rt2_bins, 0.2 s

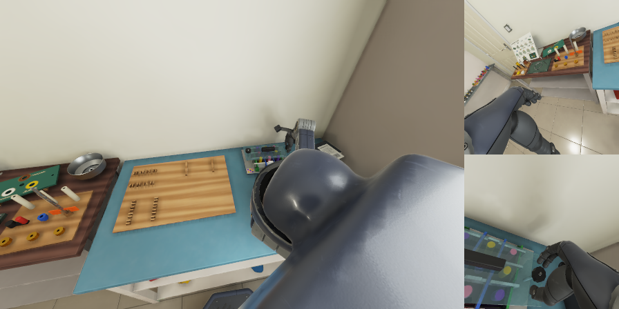R 263 -788 91, -1 0 -100, 46 -89 0, 43, tips 15 18 125, 24 76 126, 6 76 125, -10 40 66, -22 39 59. L 354 393 374, 0 0 -100, -100 0 0, 96, tips 15 12 123, 21 -106 124, 4 -106 125, -13 -107 122, -28 -104 102. Base. Head -52 44. Camera 82 -65 692, 44 -57 -70, -79 -62 0

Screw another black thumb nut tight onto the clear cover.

0 128 128 128 128 128 128 141 128 128 128 128 128 128 128 128 128 128 128 128 128 128 128 128 128 128 128 128 128 0 128 128 128 128 128 128 128 128 128 128 128 128 128 128 128 128 128 128 128 128
